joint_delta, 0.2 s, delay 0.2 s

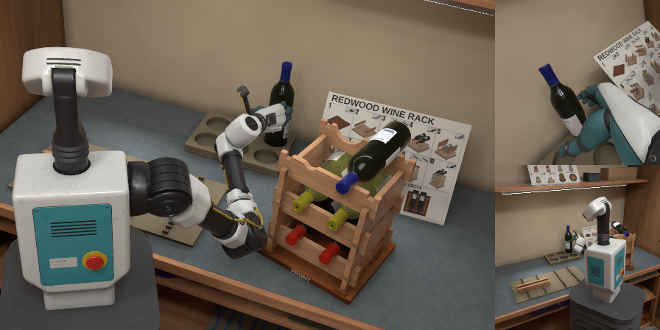R joints 18 38 92 -19 -52 122, 587 -547 206, 90 -6 -43, 1 -99 16, 90, tips 15 -6 124, 21 99 126, 4 99 125, -12 99 122, -28 100 105. Torso joints 326. Base. Camera -1007 -58 1262, 76 -22 -61, -20 -98 10

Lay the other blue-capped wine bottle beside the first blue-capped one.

R563464319408554674500t500500500m500499500r500500500l500500500 B500500500
